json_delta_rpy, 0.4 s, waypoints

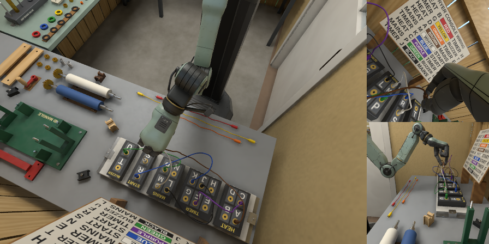R 682 86 249, 23 -30 -93, 97 12 20, 0, tips 17 42 149, 22 68 151, 8 54 76, -14 52 67. Base. Camera 789 249 852, -36 -19 -91, -50 86 2

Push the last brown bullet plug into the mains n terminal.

{"arm": {"position": {"x": 15.0, "y": 79.5, "z": 3.6}, "rotation": {"roll": 17.3, "pitch": 8.6, "yaw": 11.3}, "thumb": {"thumb_x": 3.5, "thumb_y": 18.8, "thumb_z": -5.9}, "index": {"index_x": 3.0, "index_y": -17.5, "index_z": -6.6}, "middle": {"middle_x": 0.0, "middle_y": 0.0, "middle_z": -0.2}, "ring": {"ring_x": 0.0, "ring_y": 0.0, "ring_z": -0.1}}}
